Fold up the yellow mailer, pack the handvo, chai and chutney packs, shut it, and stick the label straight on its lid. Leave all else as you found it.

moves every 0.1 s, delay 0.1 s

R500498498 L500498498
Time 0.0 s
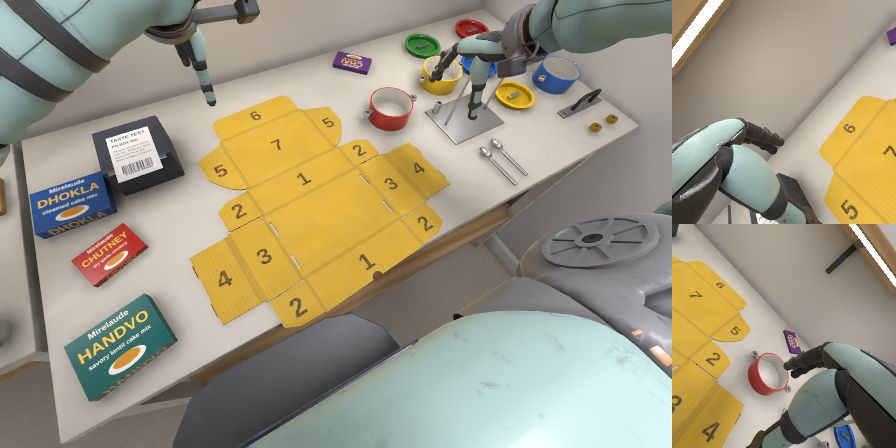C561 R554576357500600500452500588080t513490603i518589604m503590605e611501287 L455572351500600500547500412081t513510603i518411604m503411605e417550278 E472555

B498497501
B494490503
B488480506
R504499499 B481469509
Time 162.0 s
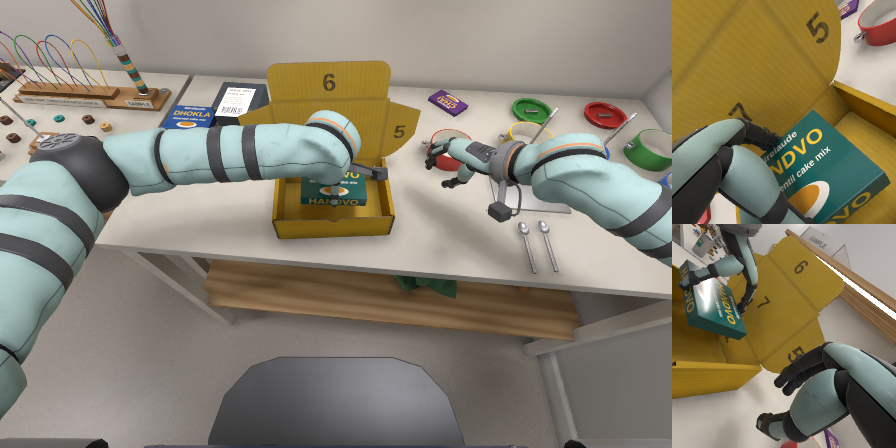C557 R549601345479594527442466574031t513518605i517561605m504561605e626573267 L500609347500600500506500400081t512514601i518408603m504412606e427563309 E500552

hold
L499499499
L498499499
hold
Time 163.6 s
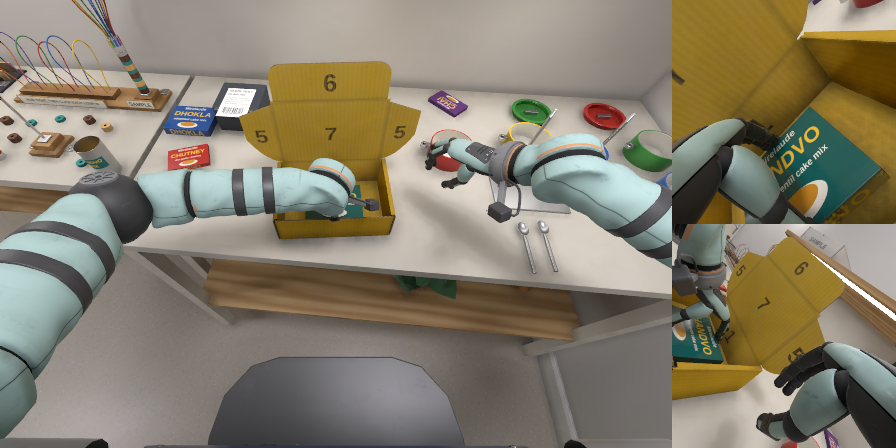C557 R549601345479594527442466574031t513518605i517561605m504561605e626574267 L500631350500600501506501400081t512514601i517408603m504412606e429575306 E500552

L499502499
Lt500494502i500507503m500505501
Lt500498501i500502501m500502501
L499502499t500501500i500499500m500499500
Lt500501499i500499499m500499499
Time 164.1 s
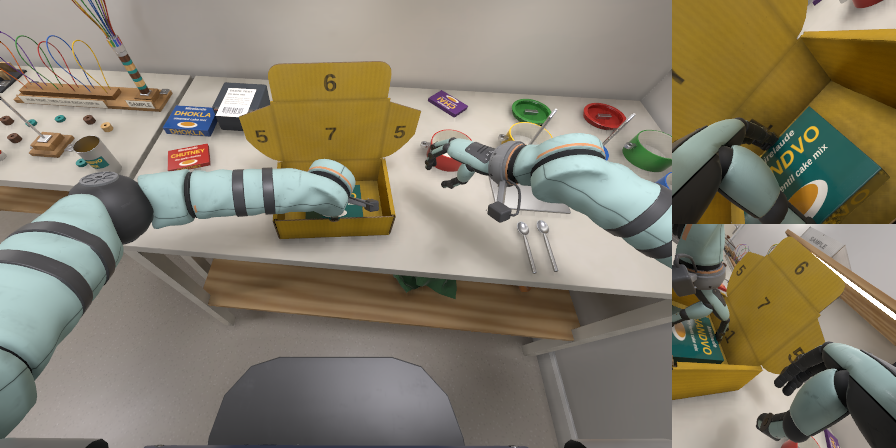C557 R549601345479594527442466574031t513518605i517561605m504561605e626574267 L500631350500600501506501400081t512516601i517407602m504410606e429575306 E500552

Lt500501499i500498499m500499499
Lt500501498m500498498
Lt500504497i500491494m500493495
Lt502508495i501491493m500491494
Lt498506496i501492493m500492496
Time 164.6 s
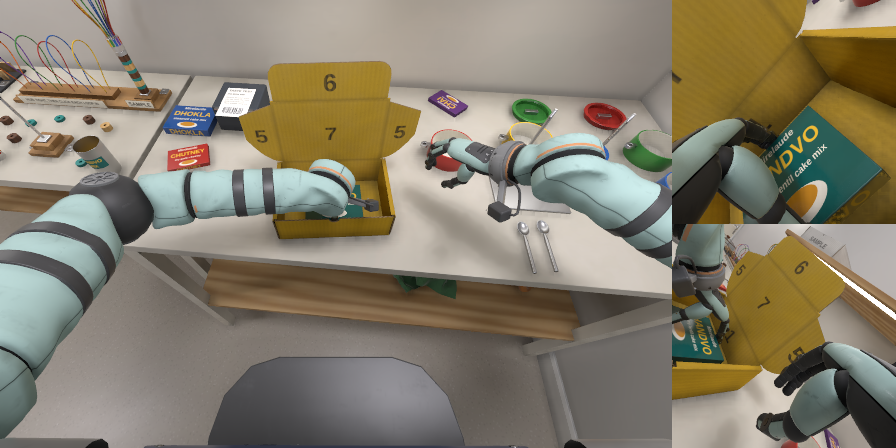C557 R549601345479594527442466574031t513518605i517561605m504561605e626574267 L499632350500600500506500400081t513519598i517402600m504406602e429575305 E500552

Lt500501499i501497496
Li500501500m500498499
Li500503502
L499495499t500499501
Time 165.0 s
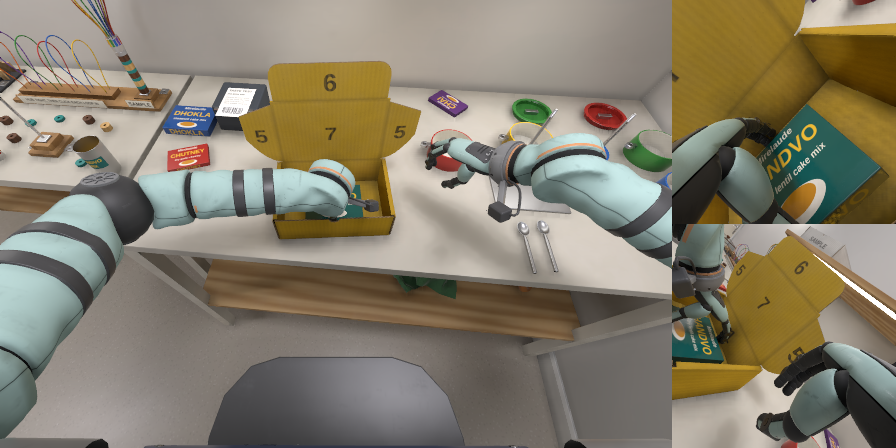C557 R549601345479594527442466574031t513518605i517561605m504561605e626573267 L499632349500600500506500400081t513522596i518398596m504400599e429575305 E500552

L499478499
L499460499
L500452496e496475508
L499453492e497474508
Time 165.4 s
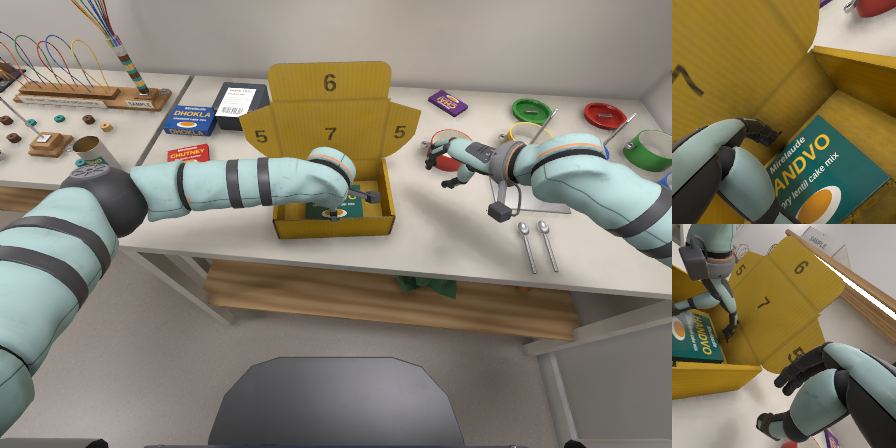C557 R549601345479594527442466574031t513518605i517561605m504561605e626573267 L500623349500600500506500400081t513522597i518400597m504400599e428571306 E500552

L500460479
L501470469
L500483477
L499494491
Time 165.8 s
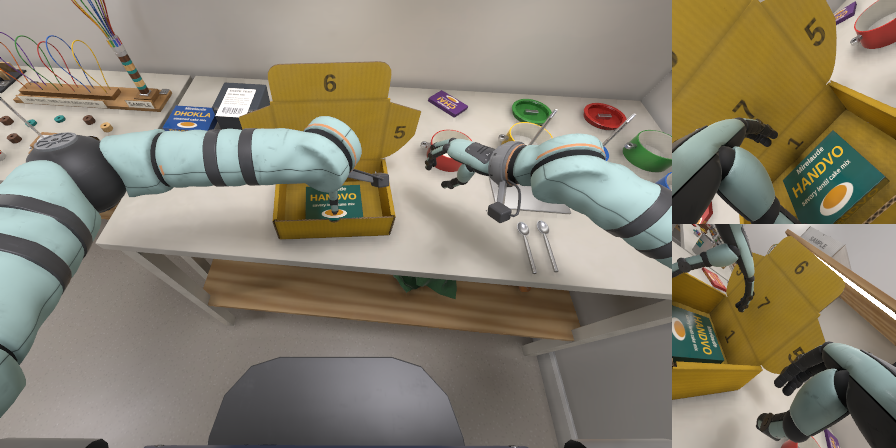C557 R549601345479594527442466574031t513518605i517561605m504561605e626574267 L500605340500600500506500400081t513522597i518400597m504400599e426561309 E500552

hold
hold
R506499504499507502500t500494500i500506500m500505500 L478496500t500495502i500504503m500505503
R513499508497514505500t500489500i500512500m500511500 L455494501t500495503i500509506
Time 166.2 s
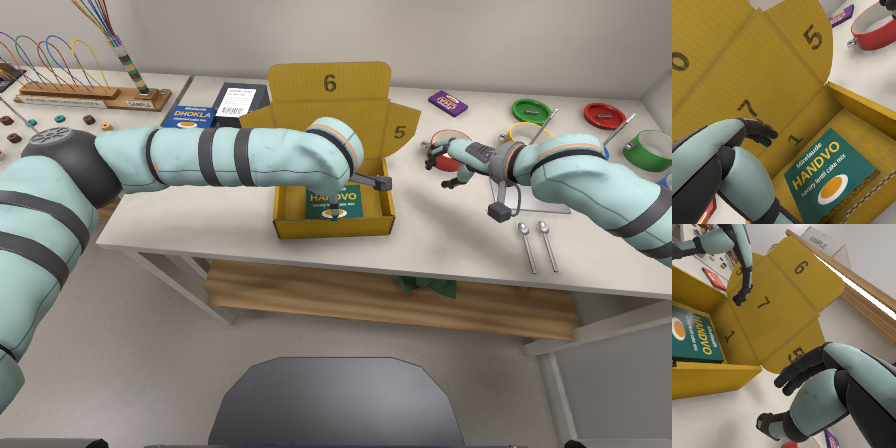C557 R549601346479594527443466575031t513517605i517561605m504561605e625574267 L499605340500600500506500400081t513522597i518400597m504400599e422561308 E500552

R514500509496517505500t500484500i500516500m500516500 L446495501500499500500i500504503m500505503
R514500510496517505500t500482500i500518500m500518500 L446497500500498500500i500506503m500504503
R515500511496517505500 L448498500500497500500t500499501m500504503
R515500512497517505500 L449498500500496500500t500499501
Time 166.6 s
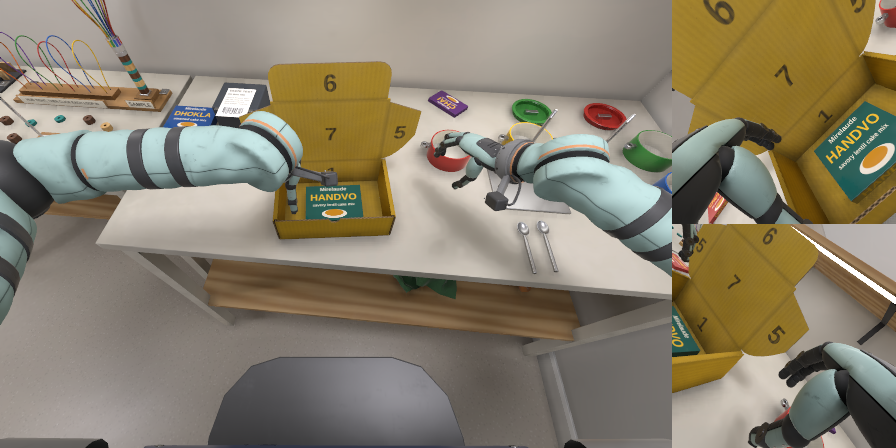C557 R556601351478594526466467588068t513500605i517580606m504580606e625578266 L476604340501600500508500400081t512517600i518407602m504406603e402559299 E500552

R514500512497517505500 L449499500500496501500t500497502i500501501
R513500513496517505500 L449499502500496501500t500496501m500502500
R510501515496517505500 L449500507500496500500t500497501m499500500
R508500516497517505500 L450501514500496500500
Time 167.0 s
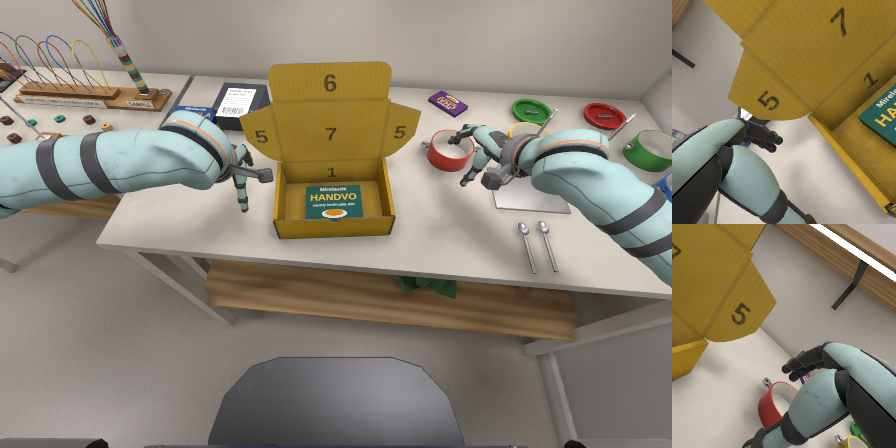C557 R562602357477594526493472596076t513495605i517584605m504584606e621582268 L454604341500600500514500401081t512514602i518408603m504409604e386555286 E500552

R508501517497517505500 L454501521500496500500m500499500
R507501517497517505500 L458502527500495501500
R505501517496517505500 L461502532500495501500
R503500518496517505500 L464503535500496500500
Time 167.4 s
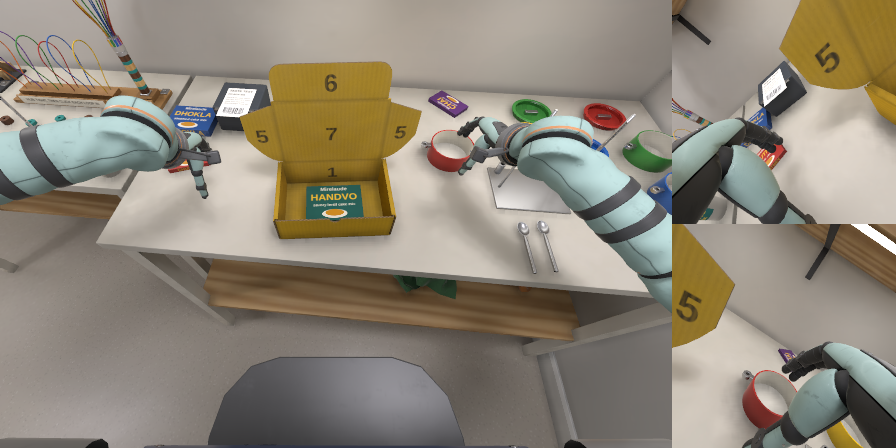C557 R565603365476593527520478595076t513495605i517584605m504584606e615586274 L434605351500600500520500402081t512513602i518409603m503408604e381553280 E500552

R502500518496517505500 L466504537501496500500
R502501518497517505500 L466505538501496500500
R501501518497517504500 L468507538501496500500
R501500518497517504500 L470511537501496501500
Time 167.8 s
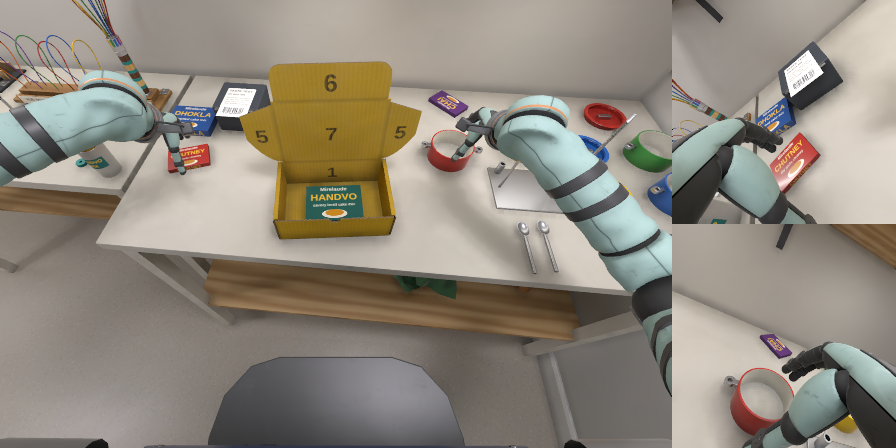C557 R566604373476593527546486588076t513495605i517584605m504584606e606589282 L418608368501600499526499403081t512513602i518409603m504408604e384555283 E500552

R501500519496517505500 L475517537
R500500519496517505500 L480521534
R500500518497517505500 L489515520
R500500518497515505500 L498505506
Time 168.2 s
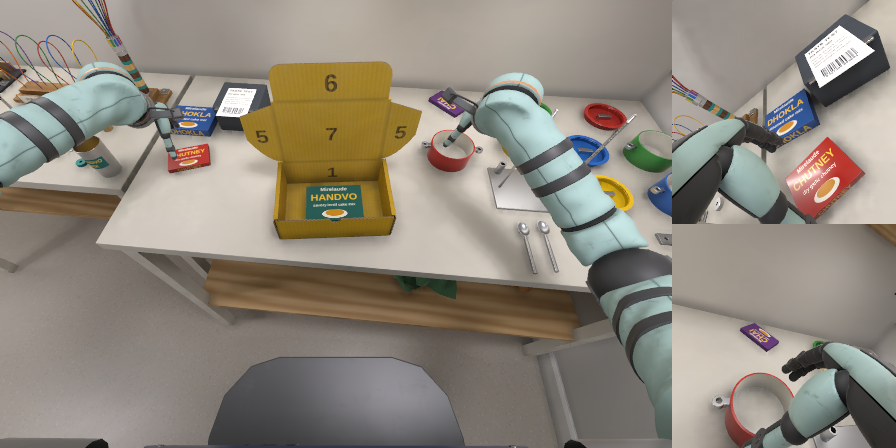C557 R566605381476593527565495576076t513495605i517584605m504584606e598588289 L408615382500600499528499404081t512513602i518409603m504408604e390560289 E500552

R500500517498510503500
R500500517
R500500518
R500500517501500500500
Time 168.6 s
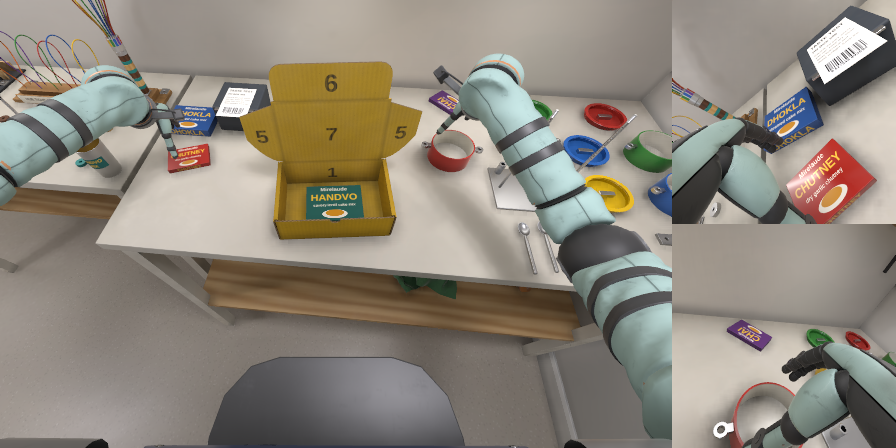C557 R566606391476593528576501565076t513495605i517584605m504584606e588584297 L407616384500600500528500404081t512513602i518409603m504408604e392561290 E500552

R501500510
hold
hold
hold
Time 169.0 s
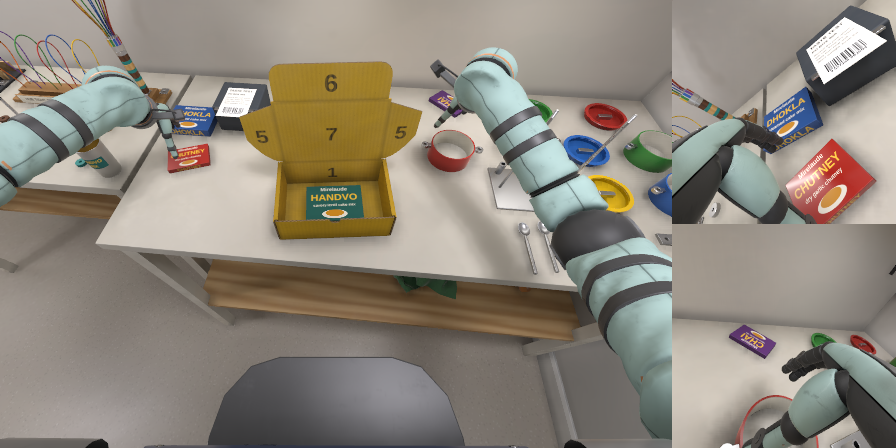C557 R566607394476593528576500565076t513495605i517584605m504584606e587583298 L407616383500600500528500404081t512513602i518409603m504408604e392561290 E500552

hold
hold
L501498499
L502497499
hold
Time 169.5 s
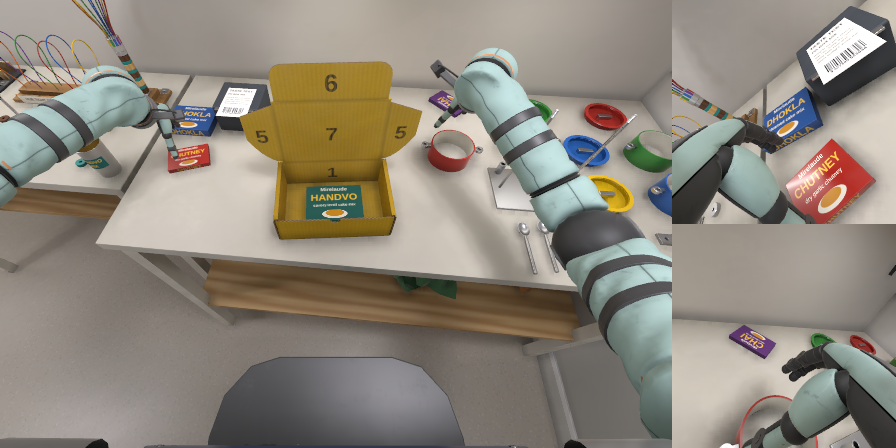C557 R566607394476593528576500565076t513495605i517584605m504584606e587583298 L407616383500600500528500404081t512513602i518409603m504408604e392561290 E500552

L501498499
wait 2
R501498498 L502498499
R503498497 L504498499 B501500502
R506499495500501500500 L506498499 B502501504
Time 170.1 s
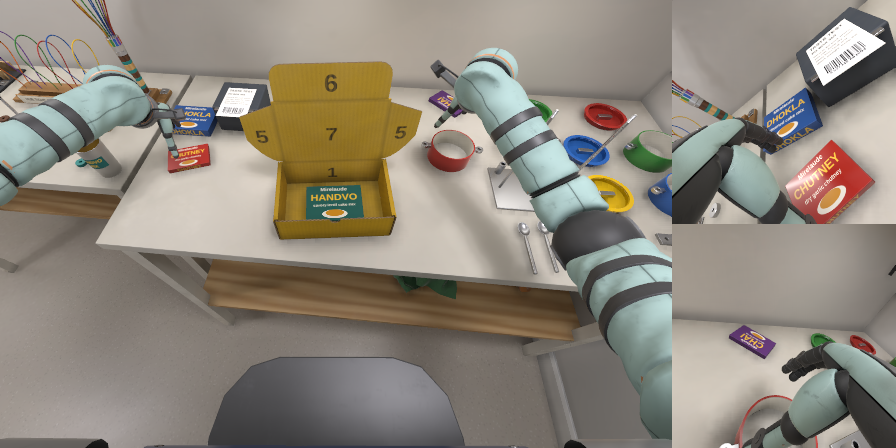C557 R566606394476593529576500565076t513495605i517584605m504584606e588583298 L408616384500600500528500404081t512513602i518409603m504408604e392561290 E500552

R509499493 L508498500500501500500 B503502506
R511499491500502500500 L511499500500502500500 B504502507
R513498490500502500500 L513499500500502500500 B505502509
R516499488500502500500e513502492 L516498500500503500500 B505503511
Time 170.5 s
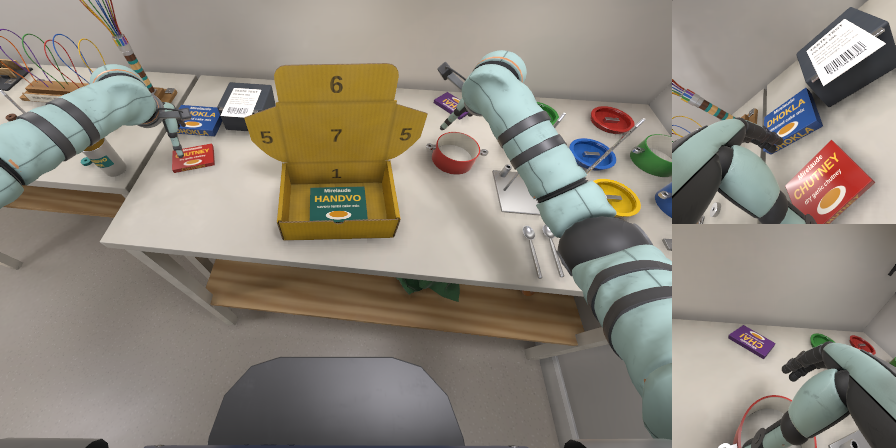C557 R570607391476593529578500563076t513495605i517584605m504584606e591585296 L412616384500600500527500404081t512513602i518409603m504408604e393561291 E500552

R519498485500503500500e515502490 L519498500500503500500e507499507 B506503513
R520498483500503500500 L520498500500503500500 B507503515
R522499482500503500500 L522498500500503500500 B508504516
R524499481500504500500 L525499500500503500500 B509505517
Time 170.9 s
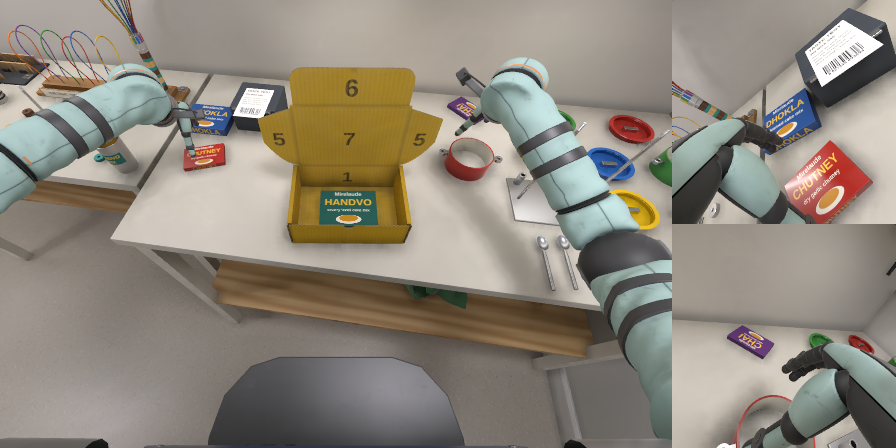C557 R579606385477593530580500560076t513495605i517584605m504584606e598587291 L420616385500600500522500403081t512513602i518409603m504408604e395561294 E500552

R524499479499504500500 L525499500500504500500 B509505519
R525498477499504500500 L527499499500504499500 B510505520
R527498475500504500500 L528498498500504499500 B510505521
R528499474500504500500e519501478 L530498498500505500500 B511505522
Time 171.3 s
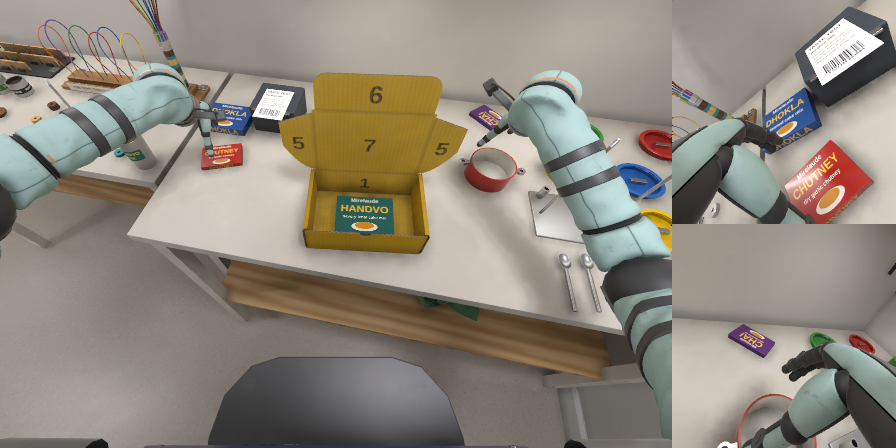C557 R590606376479593531584500555076t513495605i517584605m504584606e605590282 L432616385500600500517500401081t512513602i518409603m504408604e400563296 E500552

R528499473500505500500e520500477 L531497497501505500500 B511505522
R528498472500505500500 L532498497500504500500 B511505523
R528499471500505500500 L532499496500504500500 B511506524
R528498470499504500500 L532498496500505500500 B512506524
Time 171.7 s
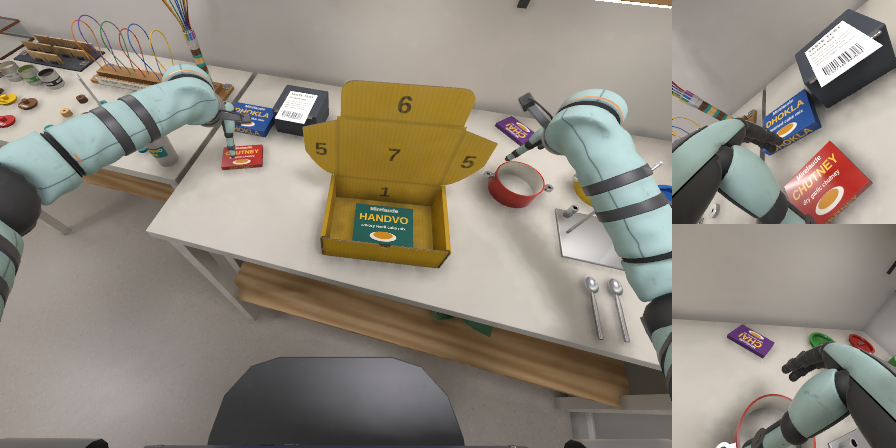C557 R603606365481592533587500549076t513495605i517584605m504584606e614590271 L445616385500600500510500401081t512513602i518409603m504408604e404564300 E500552

R527498470499504500500 L531499495500505500500 B512506523
R526498470500505500500 L531499495500505500500 B512506523
R526499468500505499500 L531498494500505500500e515500507 B512506524
R525499468500505499500 L531498493500505499500e515499507 B511506524
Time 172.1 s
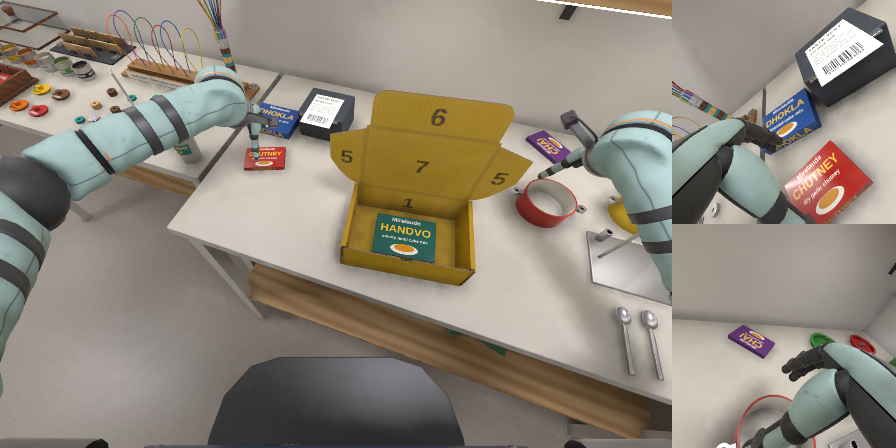C557 R615606352483592534590500543076t513495605i517584605m504584606e621589257 L460616383499600500502500400081t512513602i518409603m504408604e411565303 E500552

R523498469500505500500 L530498493500505499500 B511505523
R521497470499504500500 L528499492500504500500 B511505521
R521499471499504500500 L528499493500504500500 B511505521
R520499472500504500500 L526498493500504500500 B510505520
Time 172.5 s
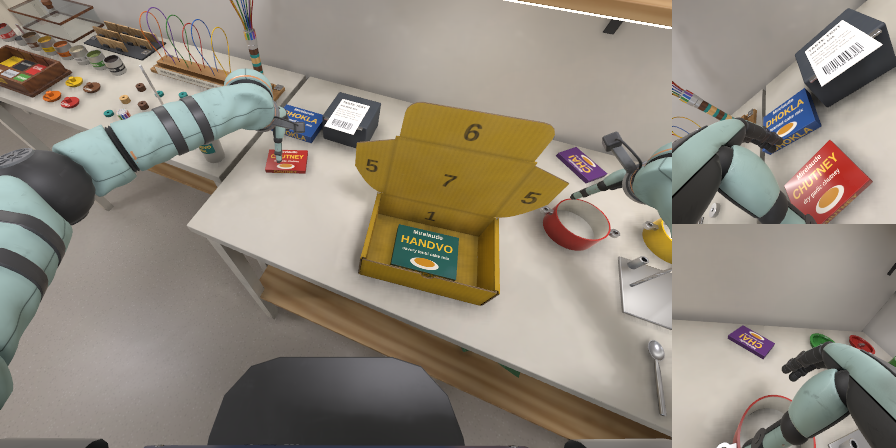C557 R626606339486593535593500537076t513495605i517584605m504584606e625587244 L473616381500600500496500400081t512513602i518409603m504408604e417565306 E500552

R517498473500504500500 L523498493500504500500 B509505519
R515498474500504499500e504494477 L522498492500504499500 B508505517
R514498476500504499500 L520498492500503499500 B508504516
R513498478500503500500 L518498493501503500500 B507503515
